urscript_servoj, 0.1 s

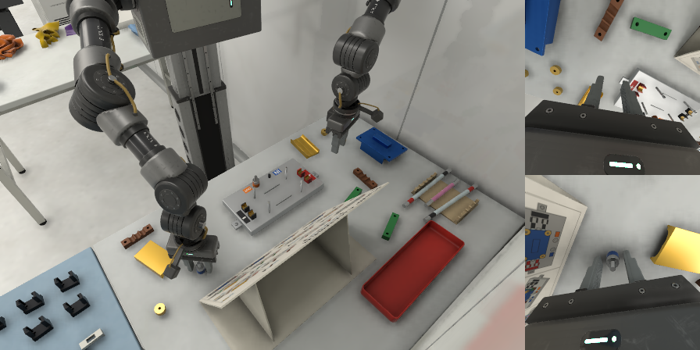R joints 80 16 -125 49 -54 16 -14, 632 -279 19, 0 0 -100, -57 -82 0, 38. L joints 97 25 -125 98 -57 2 6, 521 219 122, 0 -1 -100, 41 -91 1, 32. Torso joints 880. Base. Camera 1077 -318 797, -61 31 -73, 47 88 -2
servoj([1.4001, 0.2722, -2.1858, 0.8517, -0.9452, 0.2829, -0.2376]) # right
rq_move(168) # right
servoj([1.6944, 0.4314, -2.1774, 1.7123, -1.0011, 0.0399, 0.1118]) # left
rq_move(182) # left
set_torso([0.880])
set_base([0.000, 0.000, 0.0000])

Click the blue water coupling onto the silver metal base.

servoj([1.3941, 0.2678, -2.1875, 0.8469, -0.9410, 0.2749, -0.2358]) # right
rq_move(255) # right
servoj([1.6940, 0.4313, -2.1775, 1.7114, -1.0008, 0.0404, 0.1111]) # left
set_base([0.000, 0.000, 0.0003])
